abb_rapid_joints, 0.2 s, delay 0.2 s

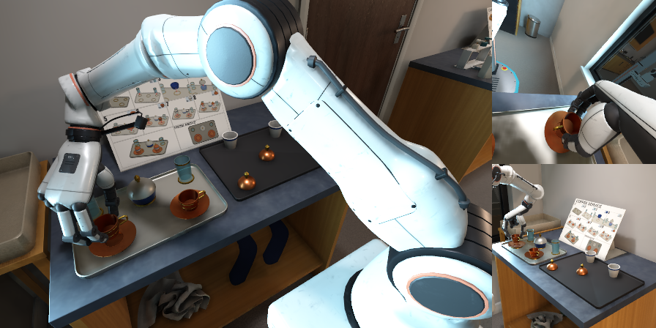R joints -31 45 69 4 99 -151, 516 411 876, 1 0 -100, -79 61 -1, 46, tips 21 31 176, 34 98 178, 9 98 178, -15 61 79, -31 60 72. Torso joints 459. Base. Camera 20 311 1348, 69 -38 -62, -50 -87 -2
MoveAbsJ [-31.2,45.0,69.2,3.9,98.8,-151.3], vmax, fine, tool0;
g_MoveTo 45.9;
Set_thumb [20.9,30.6,176.3];
Set_index [33.9,97.6,178.2];
Set_middle [8.7,98.0,177.8];
Set_ring [-14.7,61.1,79.0];
Set_little [-31.4,59.8,71.8];
Set_torso [459.3];
Set_base [0.0,0.0,0.0];

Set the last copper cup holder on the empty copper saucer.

MoveAbsJ [-31.0,46.0,69.7,4.7,97.3,-151.5], vmax, fine, tool0;
g_MoveTo 31.2;
Set_thumb [22.3,45.7,173.7];
Set_index [32.7,89.8,175.8];
Set_middle [8.6,90.9,175.7];
Set_ring [-15.0,61.6,78.7];
Set_little [-30.7,59.8,71.7];
Set_base [-0.1,0.2,0.0];
